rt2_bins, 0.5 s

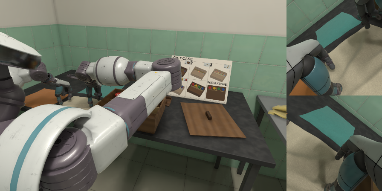R 756 82 821, -6 0 -100, 100 1 -6, 51, tips 21 11 153, 22 112 155, 9 54 93. L 732 276 815, 1 0 -100, -99 15 -1, 27, tips 21 -25 153, 22 -91 154, 8 -54 93. Base. Camera -124 -430 1334, 88 20 -43, 23 -97 3

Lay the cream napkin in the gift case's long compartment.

0 120 128 129 128 122 128 184 128 133 128 128 114 128 128 128 128 128 128 128 128 128 128 195 128 128 128 128 128 128 128 128 128 128 128 128
